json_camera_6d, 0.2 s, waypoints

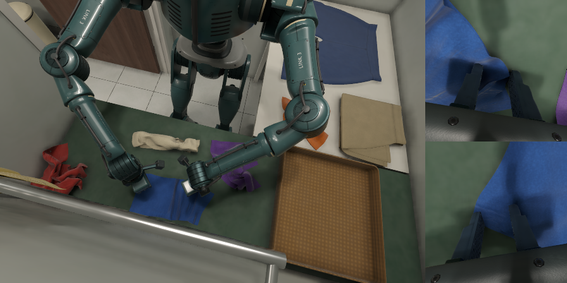R -251 143 722, -5 37 93, 51 81 -29, 33. L -48 167 723, -6 37 93, 88 -41 22, 33. Base. Camera 1530, 5 -36 -93
{"right": {"position": [-0.251, 0.143, 0.722], "rotation": [0.857, -0.464, 0.226, 0.514, 0.807, -0.291], "gripper": 0.033}, "left": {"position": [-0.048, 0.167, 0.723], "rotation": [-0.465, -0.834, 0.297, 0.883, -0.412, 0.224], "gripper": 0.033}, "base": [0.000, 0.000, 0.000]}

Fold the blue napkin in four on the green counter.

{"right": {"position": [-0.251, 0.145, 0.725], "rotation": [0.857, -0.463, 0.224, 0.513, 0.808, -0.292], "gripper": 0.033}, "left": {"position": [-0.048, 0.168, 0.726], "rotation": [-0.465, -0.834, 0.297, 0.883, -0.412, 0.225], "gripper": 0.030}, "base": [0.000, 0.000, 0.000]}
